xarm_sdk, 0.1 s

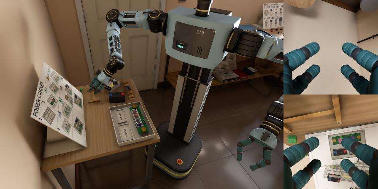R 428 -425 91, 52 -45 -73, 71 69 8, 30, tips 19 -23 131, 19 23 131, -19 23 131, -19 -23 131. L 423 411 152, 76 -13 -64, 17 98 0, 30, tips 19 23 131, 19 -23 131, -19 -24 131, -19 23 131. Base. Camera 920 290 733, -62 -45 -64, -60 80 2
right.set_servo_cartesian([428.5, -424.7, 90.6, 173.9, 42.7, 130.0])
right.set_gripper_position(225)
right.move_thumb(18.8, -23.2, 131.0)
right.move_index(18.6, 22.6, 131.1)
right.move_middle(-18.6, 22.7, 131.1)
right.move_ring(-18.6, -22.7, 131.2)
left.set_servo_cartesian([422.7, 410.5, 151.5, 179.8, 50.1, 169.9])
left.set_gripper_position(230)
left.move_thumb(18.9, 23.2, 131.0)
left.move_index(18.6, -23.2, 131.2)
left.move_middle(-18.6, -23.8, 130.8)
left.move_ring(-18.6, 23.3, 131.0)
base.move(0.0, 0.0, 0.0)

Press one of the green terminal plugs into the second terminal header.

right.set_servo_cartesian([428.4, -480.5, 88.5, 172.5, 42.7, 127.6])
right.set_gripper_position(231)
right.move_index(18.6, 23.2, 131.2)
right.move_middle(-18.6, 23.3, 131.2)
right.move_ring(-18.6, -23.3, 131.3)
left.set_servo_cartesian([422.5, 410.9, 151.5, 179.8, 50.0, 169.9])
left.set_gripper_position(229)
left.move_thumb(18.9, 23.4, 131.0)
left.move_index(18.6, -22.7, 131.2)
left.move_middle(-18.6, -24.1, 130.8)
left.move_ring(-18.6, 23.0, 130.9)
base.move(0.1, -0.1, 0.0)
